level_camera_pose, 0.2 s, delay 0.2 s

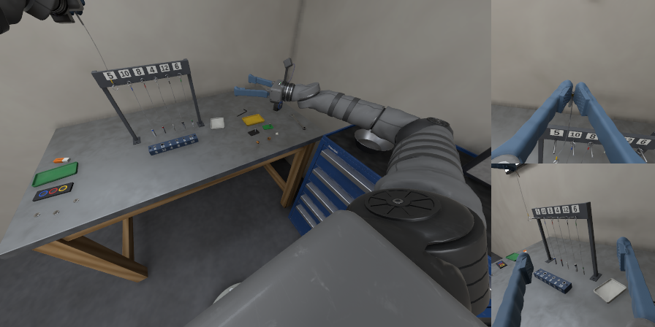R -4 263 677, -92 0 39, 39 0 92, 124. L -497 36 646, -43 17 89, 90 0 43, 3. Camera 566, 0 73 68, 100 0 0
R499566419408500539539500592124 L376509412457517589590500543003

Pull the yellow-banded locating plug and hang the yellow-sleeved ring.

L377509412457517589590500543000
